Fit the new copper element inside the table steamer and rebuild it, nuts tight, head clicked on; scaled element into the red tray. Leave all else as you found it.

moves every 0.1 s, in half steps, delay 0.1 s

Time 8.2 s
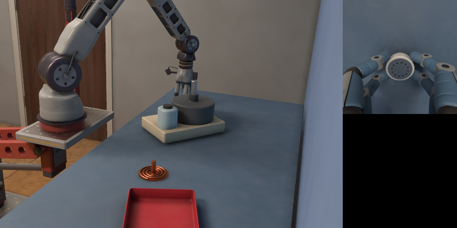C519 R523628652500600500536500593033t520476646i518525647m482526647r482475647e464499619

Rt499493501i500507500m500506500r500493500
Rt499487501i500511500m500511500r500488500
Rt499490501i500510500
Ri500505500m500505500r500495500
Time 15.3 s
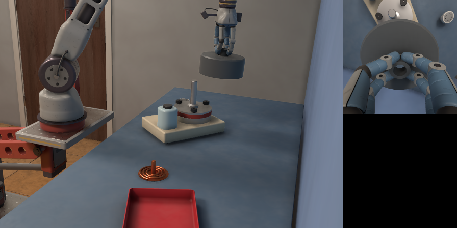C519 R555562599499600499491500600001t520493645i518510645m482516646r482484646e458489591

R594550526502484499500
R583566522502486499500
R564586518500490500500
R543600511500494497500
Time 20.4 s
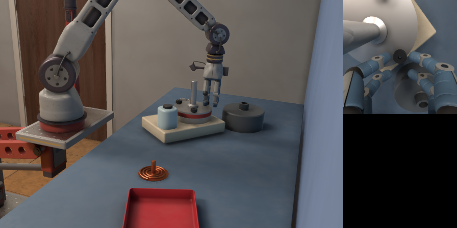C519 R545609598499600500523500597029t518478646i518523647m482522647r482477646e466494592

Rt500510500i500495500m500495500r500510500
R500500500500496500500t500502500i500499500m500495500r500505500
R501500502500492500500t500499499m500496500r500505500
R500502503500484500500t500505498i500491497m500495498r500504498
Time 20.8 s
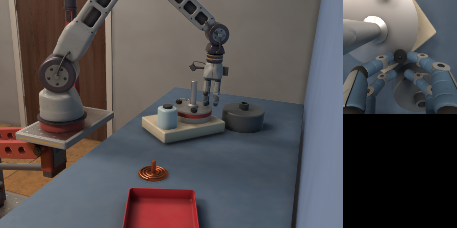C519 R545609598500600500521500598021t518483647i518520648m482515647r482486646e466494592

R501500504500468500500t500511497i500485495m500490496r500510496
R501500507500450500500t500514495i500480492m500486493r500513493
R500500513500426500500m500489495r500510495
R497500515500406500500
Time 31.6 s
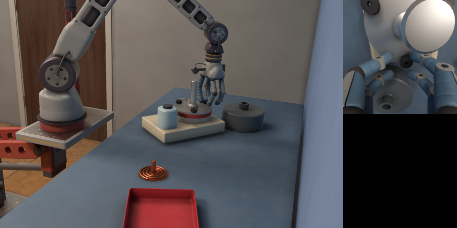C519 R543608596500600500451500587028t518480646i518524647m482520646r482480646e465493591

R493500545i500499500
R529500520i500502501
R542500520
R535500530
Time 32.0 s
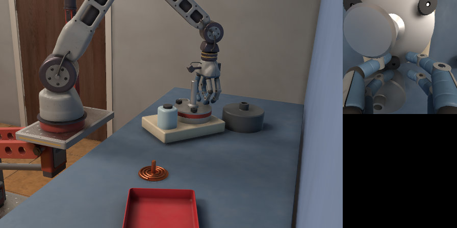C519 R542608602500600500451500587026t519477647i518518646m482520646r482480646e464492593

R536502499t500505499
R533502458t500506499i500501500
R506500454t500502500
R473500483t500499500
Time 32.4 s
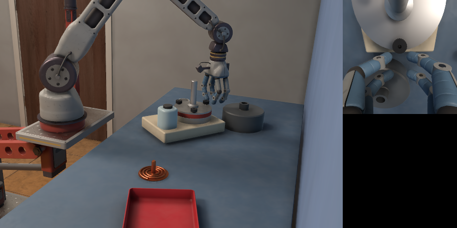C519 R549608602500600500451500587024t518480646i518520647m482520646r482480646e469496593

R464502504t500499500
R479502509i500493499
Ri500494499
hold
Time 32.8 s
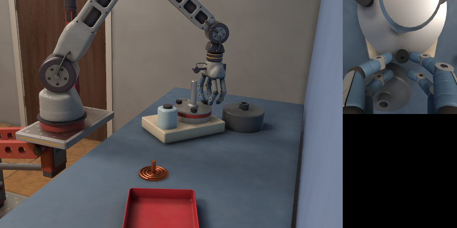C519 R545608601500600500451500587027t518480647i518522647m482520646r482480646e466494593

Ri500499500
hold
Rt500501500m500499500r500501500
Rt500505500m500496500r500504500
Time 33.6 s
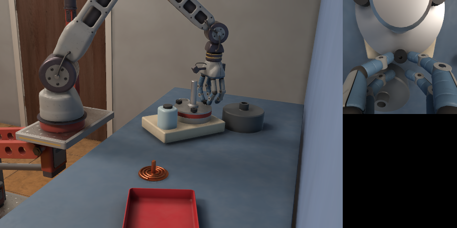C519 R544608601500600500450500586021t518483647i518520647m482516646r482484646e466494593

R495500507500454500500t500513495i500480493m500484493r500516493
R491500508500430500500t500522490i500470486m500475486r500525486
R489500509500414500500t500523489i500469485m500476487r500523487
R489500506500418500500t500524488i500468484r500520489
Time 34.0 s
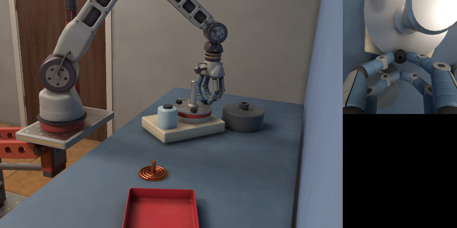C519 R544608602500600500427500568017t518484646i518518646m482506642r482494642e465493593

R491500505501434502500
R494496502501462502500
R497492503
R498492501500498500500
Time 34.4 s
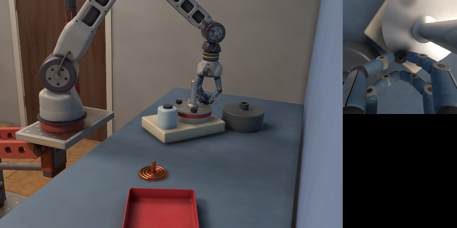C519 R542608603500600500404500528017t518485646i518518646m482505642r482495642e464493594

hold
hold
hold
R500492500t500520491i500473488m500484492r500516492
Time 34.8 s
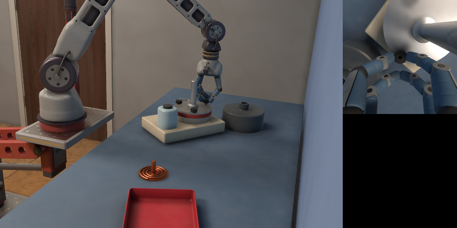C519 R542607603500600500404500527017t518485646i518518646m482505642r482495642e464492594

R500480497500502500500t500518492i500476490m500487494r500513494
R507468489500510500500t500517493i500478491m500489495r500511495
R513466479500524500500t500516494i500479492m500490496r500509496
R528482459500544500500t500515494i500480492m500491496r500508496
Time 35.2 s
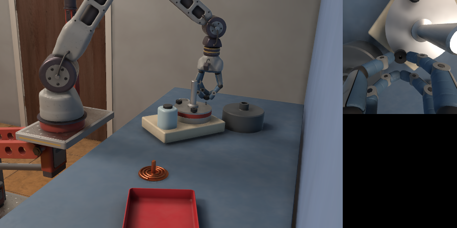C519 R543603602500600500405500531017t518485646i518518646m482506643r482494643e462491593

R540500441500564500500t500514494m500492496
R545516429500574500500i500481492r500507496
R544516428500576500500i500481493m500493497r500507497
R543518426498576501500t500513495i500482493
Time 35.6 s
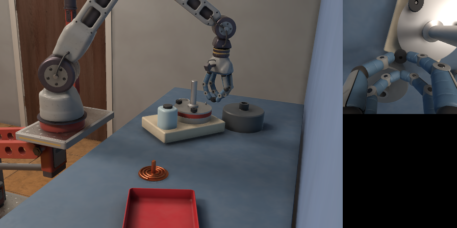C519 R550603590500600501428500569018t518485647i518519646m482506643r482494643e467494589

R542518425497576500500r500507497
R539524424499576498500m500494497
R539530424499576498500
R537544426500574500500r500506497
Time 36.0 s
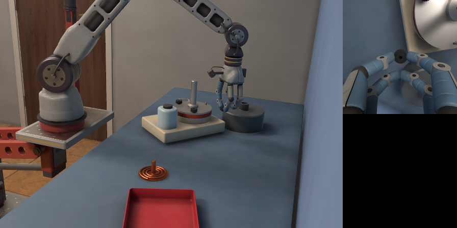C519 R558607575500600500474500597018t518485647i518519646m482506643r482494643e474499582

R534558431500570500500
R526576443499558498500
R518584459497542500500
R509574477499524498500
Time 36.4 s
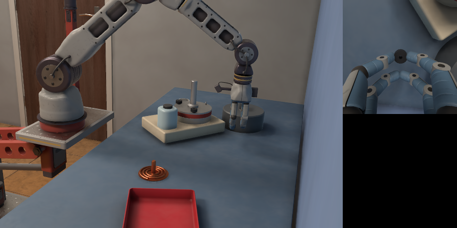C519 R565620561500600500519500598018t518485647i518519646m482506643r482494643e483508575

R505556491500510500500
R500536497
R500524500
R498510501
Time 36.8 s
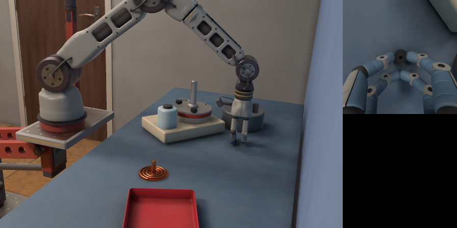C519 R566631559499600500526500597018t518485647i518519646m482506643r482494643e489515573

hold
R500502500
hold
Rt500510496i500487496m500496498r500505498
Rt500503499i500495499m500498499r500502499
Rt500499500i500501500m500501500r500499500
hold
Rt500499500m500501500r500499500
Rt500499500i500501500m500501500r500499500
Rt500497500i500503500m500503500r500497500
Rt500493500i500507500m500510502r500490502
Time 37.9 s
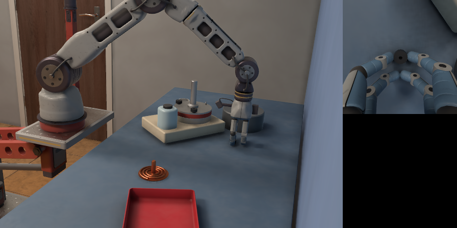C519 R565631559500600500526500597022t518483647i518521647m482508643r482492643e489515573

Rt500494500i500506500m500512503r500488503
Ri500503500m500511503r500489503
Ri500499500m500507502
Ri500498500m500504501r500496501
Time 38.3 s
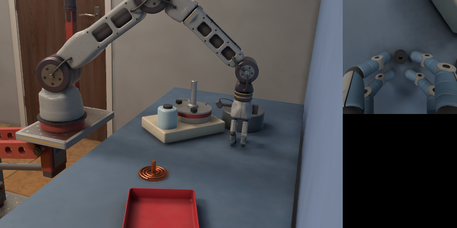C519 R565631559500600500526500597034t518476647i518527647m482519646r482481646e489515573

R500498500i500497500m500503500
R500486500
R498470501500502500500r500499500
R490444503500516500500
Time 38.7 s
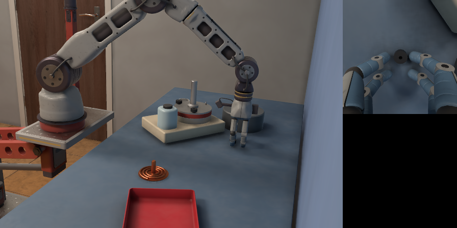C519 R565631559500600500526500597032t518476647i518524647m482523647r482477647e489515573

R477426506500532500500
R458428511500554500500
R443446516500570500500
R434460518500578500500
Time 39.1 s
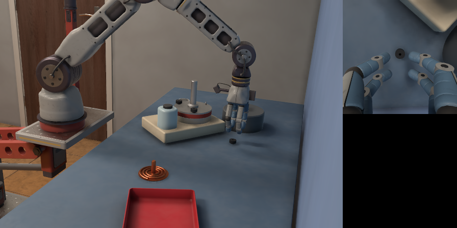C519 R561618561500600500546500589031t518476647i518523647m482523647r482477647e481506574

R431466517498580501500
R430468521500582503500
R431468523500582500500
R429466524500582500500
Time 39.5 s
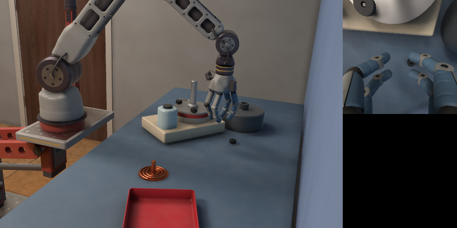C519 R547610565500600500586500551031t518476647i518523647m482523647r482477647e469496577

R429468524500582500500
R429470527501580502500
R433478526501576502500
R451502519500558503500
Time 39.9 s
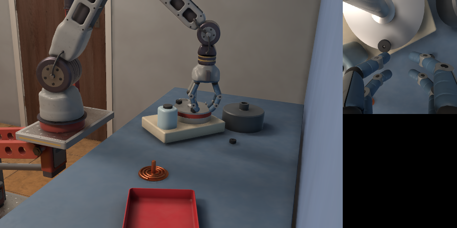C519 R533604570501600500600499496031t518476647i518523647m482523647r482477647e455488580

R472526513498536501500
R488536507t500501500
R495528504500504500500
R500518500
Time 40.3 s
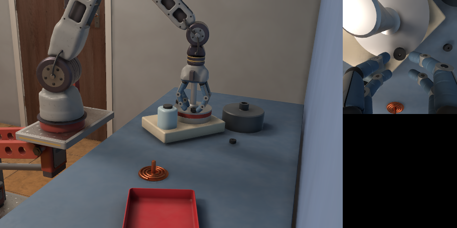C519 R526607573500600500595500467031t518476647i518523647m482523647r482477647e451486582

hold
hold
hold
Rt500504500i500496500m500497500r500504500
Rt500508500i500493500m500493500r500507500
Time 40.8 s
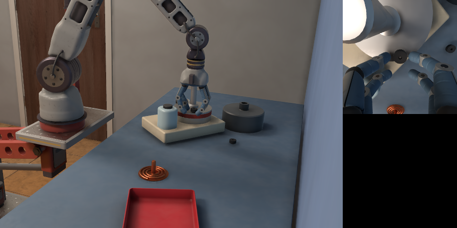C519 R526609573500600500594500467030t518477647i518523647m482523647r482477647e453486582

R500500500500498500500t500506500i500490500m500490500r500510500
R500500500500496500500t500506500i500495500m500495500r500505500
R502500499500492500500t500501500i500500499m500495500r500505500
R502502499500484500500t500504498i500493497m500497498r500504498
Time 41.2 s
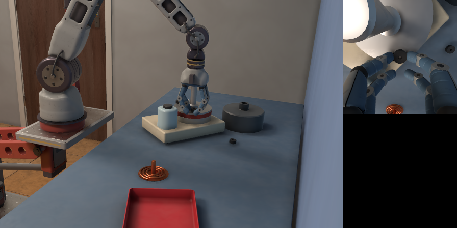C519 R526609573500600500595500469020t518483648i518519648m482515647r482485647e453486582

R506502498500468500500t500508496i500486495m500491496r500510496
R509500498500448500500t500513495i500481493m500486494r500514494
R513500500500424500500t500513495i500481493m500488495r500512495
R514500501503406500500
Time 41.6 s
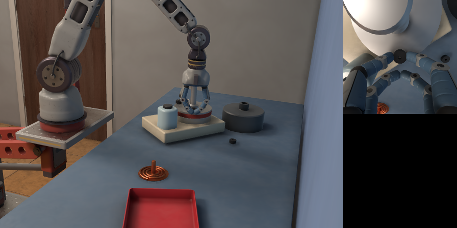C519 R527609573500600500600500496018t518484647i518518647m482507643r482494643e454487581

R517500504503396500500
R515500506500396500500
R514500507499410498500
R509500505500428500500
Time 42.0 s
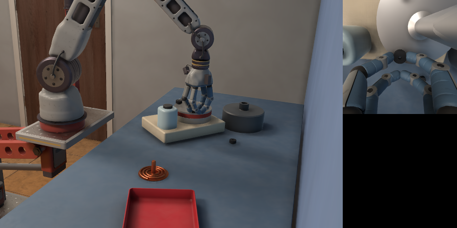C519 R530609574500600500578500562018t519484647i518517647m482506643r482494643e456488581

R505500503500458500500
hold
hold
hold
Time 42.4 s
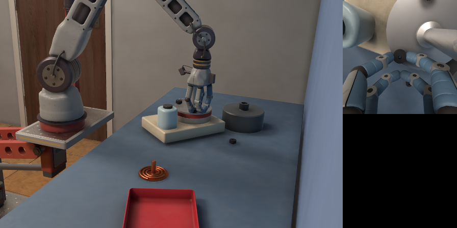C519 R531609574500600500560500580018t519484647i518517647m482506643r482494643e457488582

R501500502500490500500
R503500503500480500500
R503500503500474500500
R503500503502476499500
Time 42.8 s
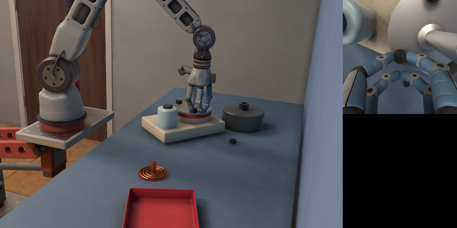C519 R531609575500600500553500585018t519484647i518517647m482506643r482494643e457488582

R501500502500484500500
R501500502500494500500
hold
hold
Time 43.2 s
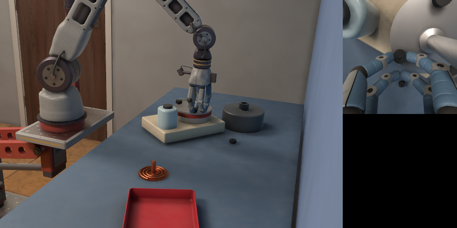C519 R531609575500600500545500589018t519484647i518517647m482506643r482495643e457488582

Rt500507498i500491497m500497499r500503499
R500500497500504500500t500499500i500499500m500499500r500501500
R499500496500520500500i500501500m500501500r500499500
R496500495500538500500
R494500492500560500500t500499500i500500499m500501500r500499500
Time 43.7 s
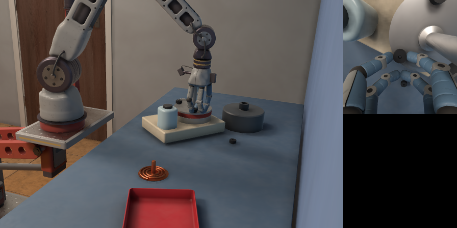C519 R531609575500600500552500585021t519482647i518519647m482508644r482493644e457488582

R491500492500576500500i500501500m500501500r500499500
R492500494500572500500t500497500i500503500m500503500r500497500
R492500494500558500500i500503500m500503500r500497500
R488500495500534500500i500502500m500505501r500495501
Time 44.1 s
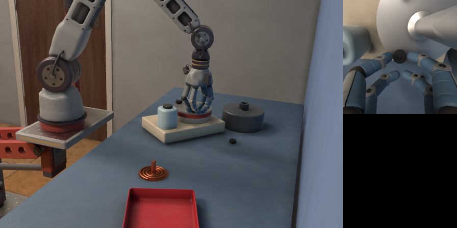C519 R530609573500600500586500552025t519480647i518521647m482510643r482491644e456488581

R482500497t500500499i500499500m500507502r500492502
R472500510m500507502r500492502
R469500523t500501500
R502500534i500493499m500503501
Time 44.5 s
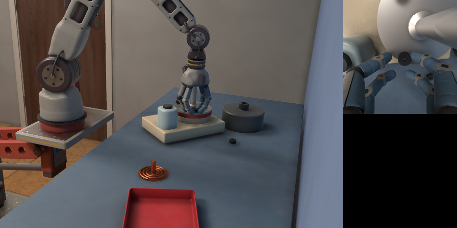C519 R526609574501600500591499542031t519479646i518526648m482517645r482484645e453487581

R544500531i500493498
R544502503i500497499r500499500
R519500469i500500499m500501501r500498501
R519500456i500501500
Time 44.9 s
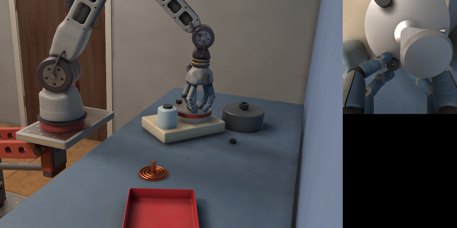C519 R530609577500600500590500543025t519479647i518519646m482518646r482482646e456488583

R530500460t499503499m500501500
R499500464t499506498
R457500470t499507498
R456498497
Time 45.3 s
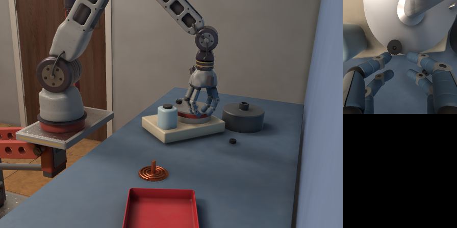C519 R531609569500600500590500543025t518479647i518520646m482519646r482480647e458489580

R480500529t500500501
R479500543t500499501
R469500541i500494499
R502502537i500491499
